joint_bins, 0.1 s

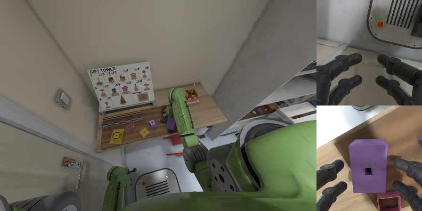R joints 1 -26 71 66 123 145 57, 448 -202 950, 0 1 -100, 44 90 1, 70, tips 18 -43 146, 18 43 146, -18 44 146, -18 -43 146. L joints -4 -40 10 101 24 -84 39, 195 191 691, 0 0 -100, -98 -20 0, 21, tips 18 18 146, 18 -18 147, -18 -18 147, -18 18 147. Torso joints 783. Base. Head -14 53. Camera 102 -18 1621, 58 -14 -80, -24 -97 0

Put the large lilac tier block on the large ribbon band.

128 129 123 130 131 124 131 143 128 128 128 128 128 128 128 128 128 128 128 128 128 128 128 128 128 128 128 42 128 128 128 128 128 128 128 128 128 128 128 128 128 128 128 128 128 128
